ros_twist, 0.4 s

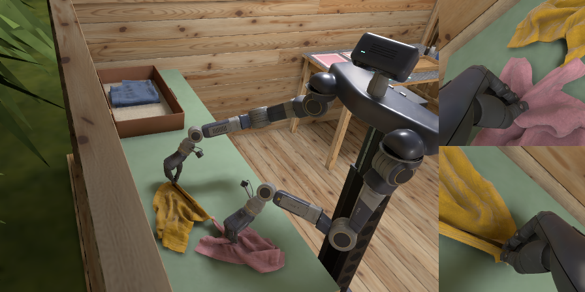R 607 -419 32, -2 5 -100, 99 12 -1, 0, tips 20 41 125, 23 54 127, 4 44 124, -13 47 122, -27 49 109. L 492 -26 45, 2 -4 -100, -99 -13 -1, 0, tips 31 -42 123, 22 -54 127, 5 -45 123, -13 -47 121, -28 -49 109. Base. Camera 991 843 1165, -35 -74 -58, -93 37 9

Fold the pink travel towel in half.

right_twist: {linear: {x: 0.000, y: 0.000, z: 0.000}, angular: {x: 0.00, y: 0.00, z: 0.00}}
right_gripper: {position: 0.000}
right_thumb: {thumb_x: 0.000, thumb_y: 0.000, thumb_z: 0.000}
right_index: {index_x: 0.000, index_y: 0.000, index_z: 0.000}
right_middle: {middle_x: 0.000, middle_y: 0.000, middle_z: 0.000}
right_ring: {ring_x: 0.000, ring_y: 0.000, ring_z: 0.000}
right_little: {little_x: 0.000, little_y: 0.000, little_z: 0.000}
left_twist: {linear: {x: -0.002, y: 0.010, z: 0.001}, angular: {x: 0.00, y: 0.00, z: 0.00}}
left_gripper: {position: 0.000}
left_thumb: {thumb_x: 0.002, thumb_y: 0.002, thumb_z: 0.001}
left_index: {index_x: 0.000, index_y: 0.000, index_z: 0.000}
left_middle: {middle_x: -0.001, middle_y: -0.001, middle_z: 0.003}
left_ring: {ring_x: 0.000, ring_y: 0.000, ring_z: 0.000}
left_little: {little_x: 0.000, little_y: 0.000, little_z: 0.000}
cmd_vel: {linear: {x: 0.000, y: 0.000}, angular: {z: 0.000}}
